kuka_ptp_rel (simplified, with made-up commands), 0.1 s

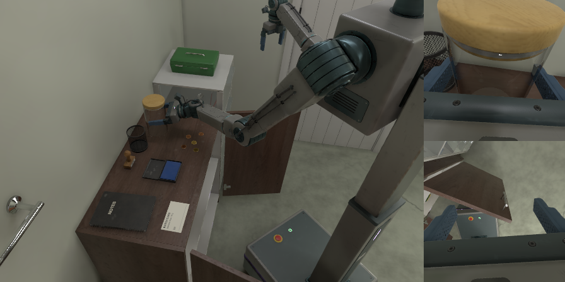R joints 48 0 68 0 -116 0, 725 -240 1084, 0 0 -100, 0 -100 0, 110. L joints 30 2 44 -84 -47 99, 764 414 898, 62 74 -24, 77 -64 0, 110. Torso joints 916. Camera -307 826 1788, 60 -41 -69, -56 -83 1

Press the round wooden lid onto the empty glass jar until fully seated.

L: PTP_REL {A1 -0.04, A2 0.00, A3 0.09, A4 0.08, A5 0.00, A6 -0.08}
L: GRIP(70.0)
